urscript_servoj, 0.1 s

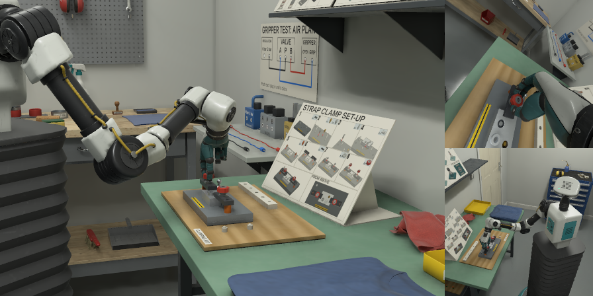R joints 18 24 100 50 -88 -37, 490 -282 94, -1 0 -100, 69 73 -1, 24, tips 15 27 124, 24 65 125, 6 66 125, -10 40 60, -21 40 55. Torso joints 437. Base. Camera -741 -1287 481, 77 60 -19, 61 -79 0
servoj([0.3152, 0.4237, 1.7413, 0.8651, -1.5415, -0.6431])
rq_move(192)
set_thumb([0.015, 0.027, 0.124])
set_index([0.024, 0.065, 0.125])
set_middle([0.006, 0.066, 0.125])
set_ring([-0.010, 0.040, 0.060])
set_little([-0.021, 0.040, 0.055])
set_torso([0.437])
set_base([0.000, 0.000, 0.0000])

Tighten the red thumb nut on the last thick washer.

servoj([0.2199, 0.3132, 1.8693, 0.4780, -1.4456, -0.2000])
rq_move(231)
set_thumb([0.017, 0.039, 0.122])
set_index([0.023, 0.059, 0.124])
set_middle([0.006, 0.059, 0.123])
set_ring([-0.010, 0.040, 0.058])
set_little([-0.021, 0.040, 0.053])
set_base([0.000, 0.000, -0.0002])
